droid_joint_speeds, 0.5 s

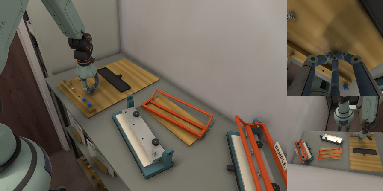R joints -31 36 112 -6 27 112, 383 241 32, 0 0 -100, 24 -97 0, 8, tips 0 -13 146, 10 6 146, -10 6 146. Torso joints 304. Base. Camera 97 -504 614, 50 59 -63, 77 -63 3

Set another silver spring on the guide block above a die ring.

[0.00, -0.03, 0.01, 0.00, 0.02, -0.01, 1.00, 0.000, 0.000, 0.000, 0.000, 0.000, 0.000, -0.002, 0.001, 0.001, 0.000, 0.000, 0.000, 0.000]
